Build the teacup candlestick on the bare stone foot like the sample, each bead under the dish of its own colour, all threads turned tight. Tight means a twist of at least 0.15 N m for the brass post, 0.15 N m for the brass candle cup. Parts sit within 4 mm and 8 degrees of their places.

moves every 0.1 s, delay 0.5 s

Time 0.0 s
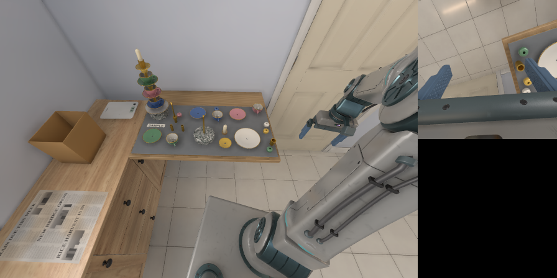C553 R609620337501600500404501528110e561519276 E516553

hold
B501500503
B503500511
B506500523
B509500536
R499500501 B511501548
B514501558
B516501566
R499500501 B518501572
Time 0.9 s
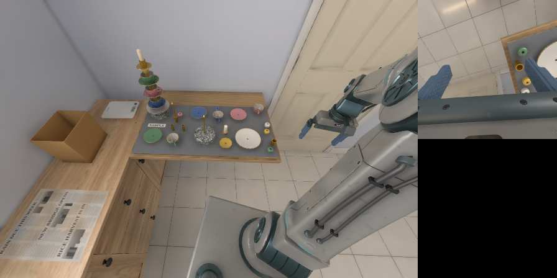C553 R609620337501600500404501528110e561519276 E516553

B520501578
B521502583
B522502586
B521502587
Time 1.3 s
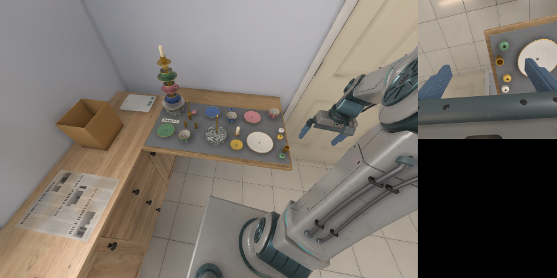C553 R609619337501600500404501528110e562519275 E516553

B521502585
B520502583
B520502578
B518502572
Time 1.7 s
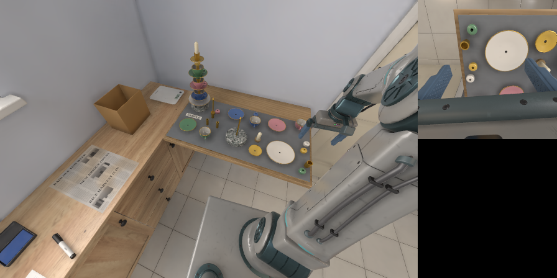C553 R608620337501600500404501528110e562519274 E516553

B516501563
B514501555
R500500499 B512501545
R501500499 B509501535
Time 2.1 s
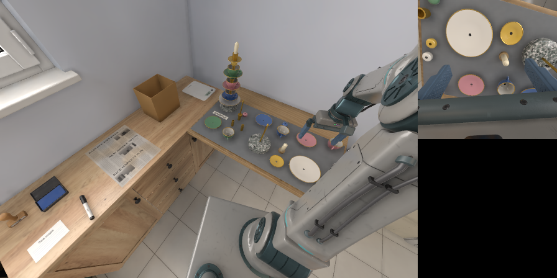C553 R608620337501600500404501528110e562519275 E516553

B506501523
B502501511
R501500499
hold
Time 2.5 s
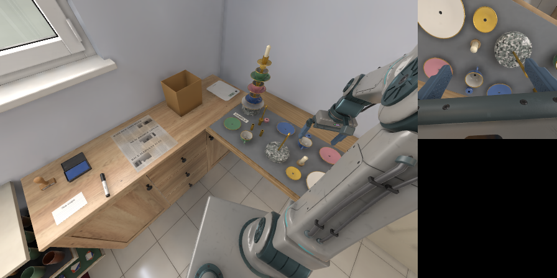C553 R609619337501600500404501528110e562519275 E516553

hold
hold
hold
hold
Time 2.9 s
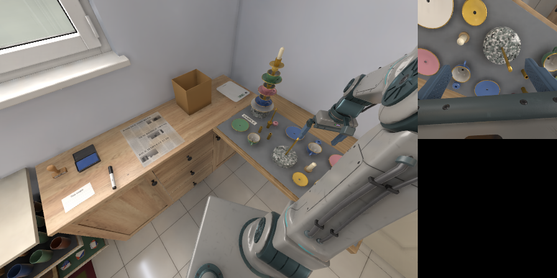C553 R609620337501600500404501528110e561519276 E516553

B500500500 E495499
E475497
E443493
E408489
E380485
E368484
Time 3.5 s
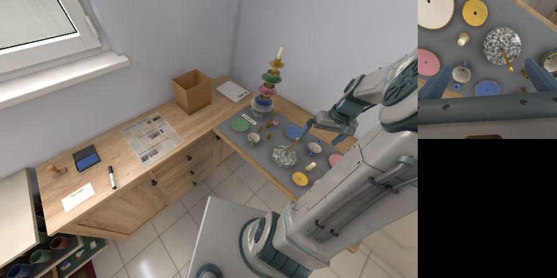C553 R609620337501600500404501528110e561519276 E516553

E372484
E394487
E429491
hold
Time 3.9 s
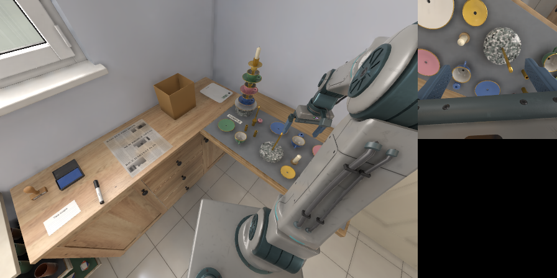C552 R589620353501600500401501512110e553520285 E506552

hold
hold
hold
hold
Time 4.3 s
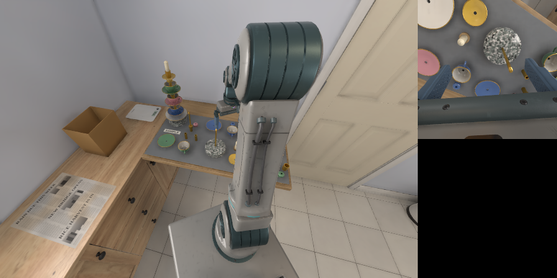C548 R517621380501600500408501461110e519521303 E477549

hold
R511505503498503499491
R524511506496506499477
R537518509494509498500
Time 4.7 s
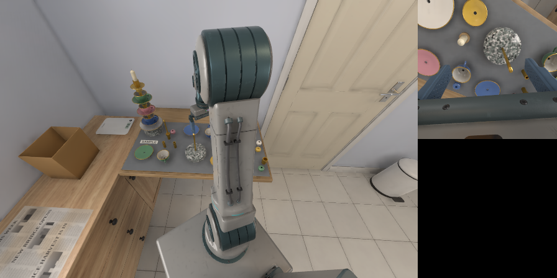C547 R497622381501600500414501449110e509521305 E469548

R544521511493511497484
R548523512492512497500
R550524513492512497485
R550525512492512497500
R550525511492513497490
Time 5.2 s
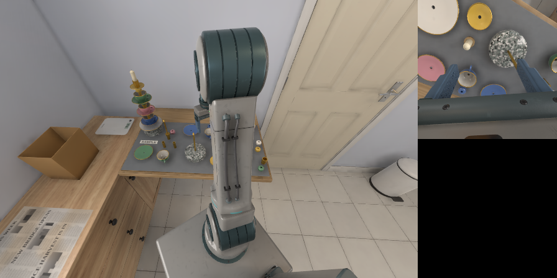C547 R503624382501600497411500454087e509522307 E469548

R549524512491513497500
R549524512491513497500
R548524512492512498500
R548524512492512500500
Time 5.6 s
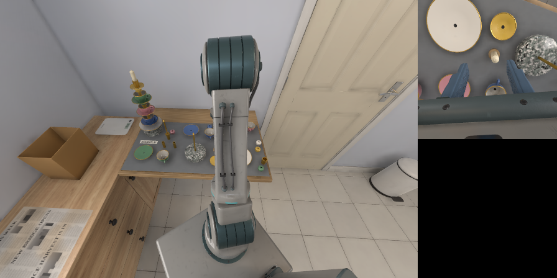C547 R522634387504599485405499469056e511528320 E469548

R548524512492512500500
R548525512491512500500
R547524512491512500500
R547524512491512500500
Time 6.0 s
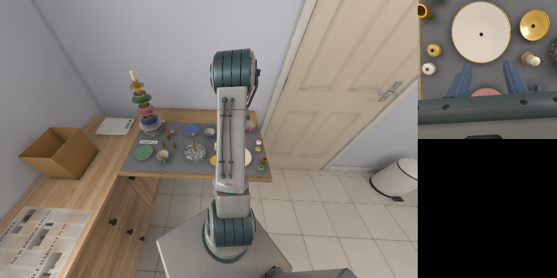C547 R542643391503596472401500487046e516538336 E469548

R544523512492512500500
R538521510493510500500
R525520507496507500500
R512519503
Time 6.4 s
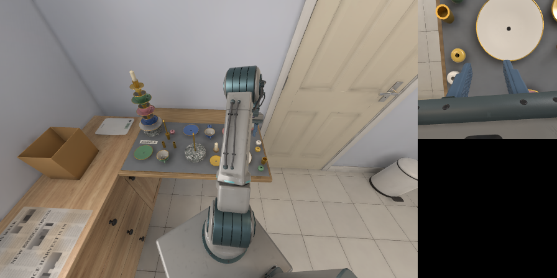C547 R561653396497592461400499504046e526552350 E469548

R503512501500501500500
hold
R500501500
hold
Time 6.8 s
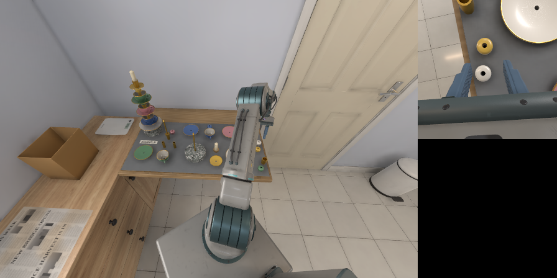C547 R578662400490587452402500519046e540572360 E469548

R499500500
hold
R500501500
R499509500
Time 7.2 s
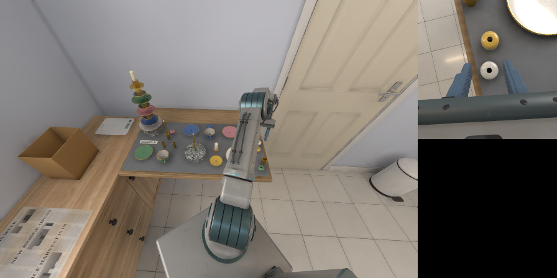C547 R579666401489587451402500521046e543579362 E469548

R499517500
R499521500
R500518500
R500511500
R500504500
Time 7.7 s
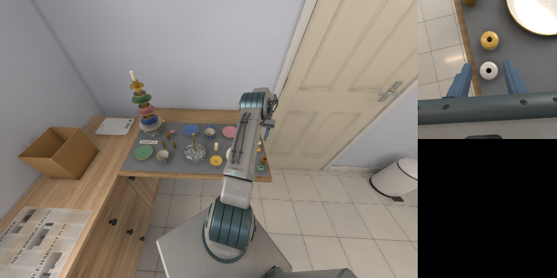C547 R579666401489587451402500521046e543579362 E469548

hold
R500500499500500500476
hold
hold
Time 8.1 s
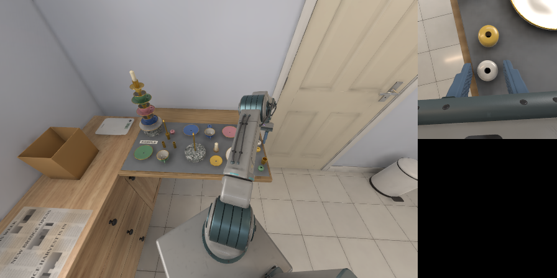C547 R579673401489587451402500521046e544583363 E469548

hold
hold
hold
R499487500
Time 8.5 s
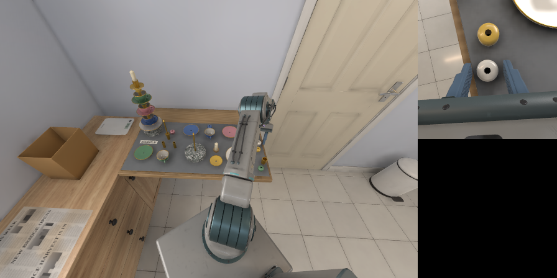C547 R579674401489587451402500521035e544583364 E469548

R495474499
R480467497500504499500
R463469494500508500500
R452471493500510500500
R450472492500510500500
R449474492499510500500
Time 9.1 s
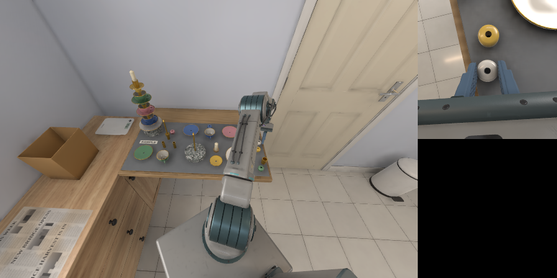C547 R579671400489587451402500521030e543583363 E469548

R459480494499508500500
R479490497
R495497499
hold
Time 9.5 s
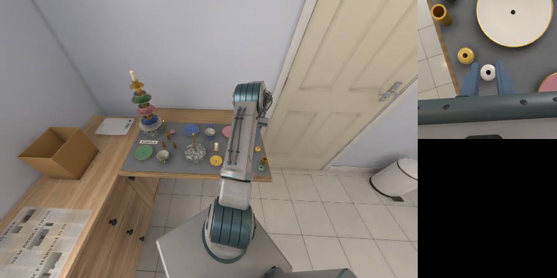C547 R564659398485587453405500531022e536569360 E469548

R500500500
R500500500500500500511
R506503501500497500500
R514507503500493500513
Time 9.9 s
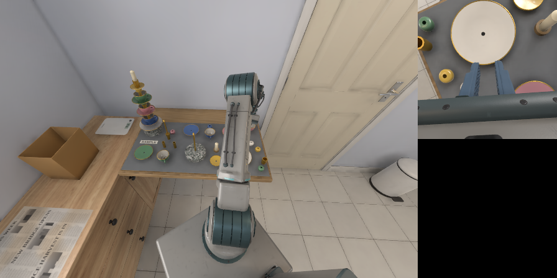C547 R551653397481587454408501539022e528559356 E469548

R523513504500489500500
R530517506500486500500
R530518506500485501500
R527518506500487501500
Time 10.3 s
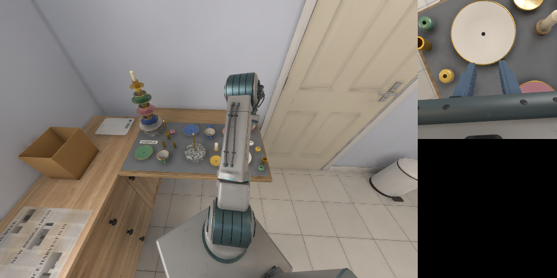C547 R551653396481587454408501539033e528559355 E469548

R518518504500491500500
R509517502
R502512501
hold
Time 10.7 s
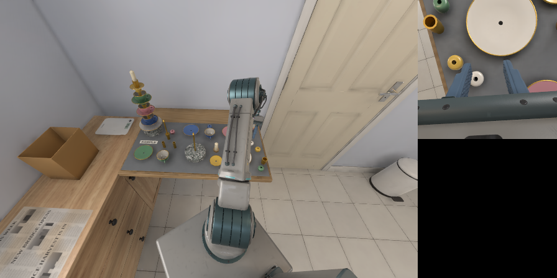C547 R561658398489587451403501524046e531565358 E469548

R500501500
hold
hold
R500509500
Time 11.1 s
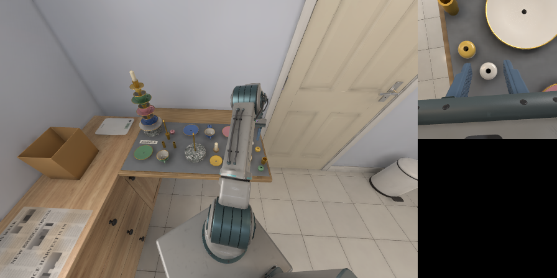C547 R567665400493586450401500513046e535572361 E469548

R499518499501500500500
R499523499
R500519500
R500511500
hold
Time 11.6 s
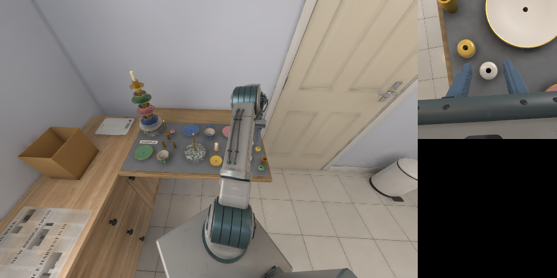C547 R567666400493587450401500514046e535573362 E469548

hold
hold
R500500500500500500475
hold
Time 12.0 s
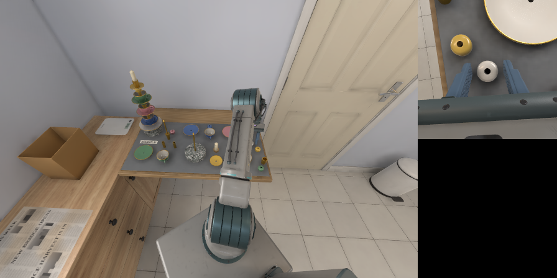C547 R567674400493587451401500514046e536576363 E469548

hold
hold
hold
hold
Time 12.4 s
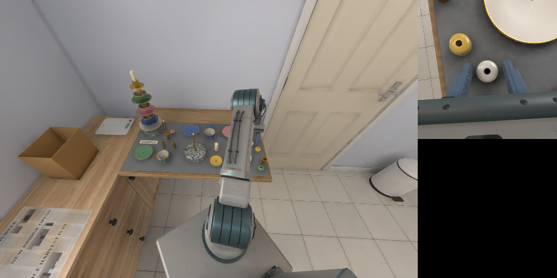C547 R567674400493587451401500514046e536577363 E469548

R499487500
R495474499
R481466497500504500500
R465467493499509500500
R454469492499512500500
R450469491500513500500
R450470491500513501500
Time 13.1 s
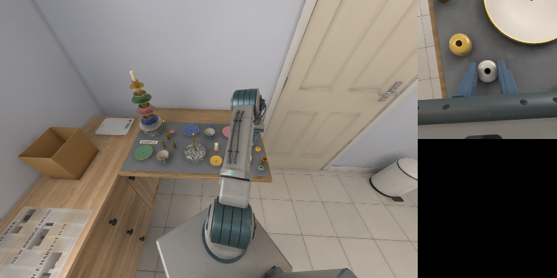C547 R567673400493587451401500514029e535576363 E469548

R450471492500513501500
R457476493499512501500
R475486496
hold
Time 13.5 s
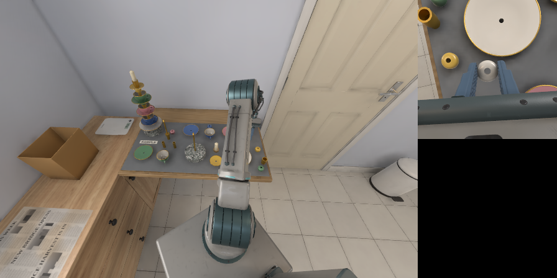C547 R555660398489587452403500523029e529564358 E469548

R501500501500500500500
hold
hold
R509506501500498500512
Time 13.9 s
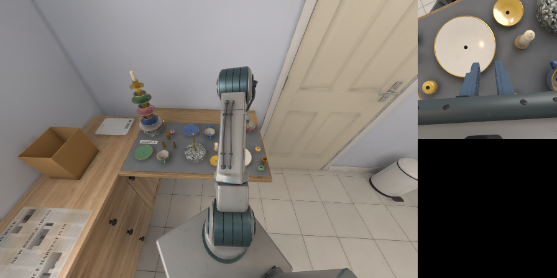C547 R536649394480587455408500540021e521553351 E469548

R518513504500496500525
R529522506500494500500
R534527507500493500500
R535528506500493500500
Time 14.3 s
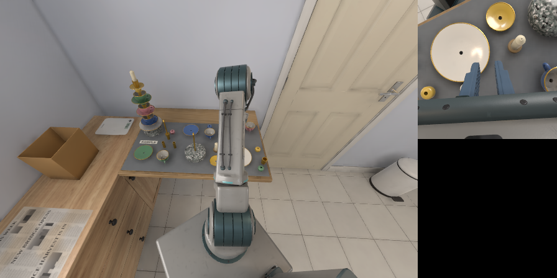C547 R534648394480587455409500541021e520552351 E469548

R530526506500494500500
R519523504
R508519502501498500500
R502511500
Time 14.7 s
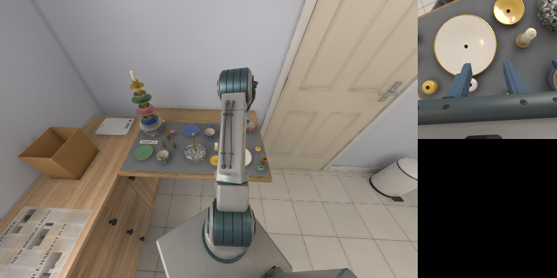C547 R542654396482587454407500536046e525558355 E469548

hold
R500500500500500499500
hold
hold
